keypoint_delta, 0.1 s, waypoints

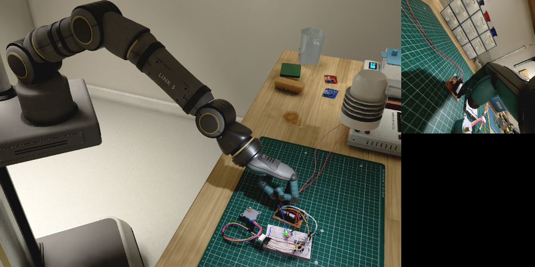R 162 527 504, 18 94 -30, 88 -29 -38, 0, tips 18 37 68, 15 40 105, 5 37 63. Camera 559, 0 58 82, 100 0 0

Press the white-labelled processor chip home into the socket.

R501505504511495489509493487t500500500i499499500m500500500
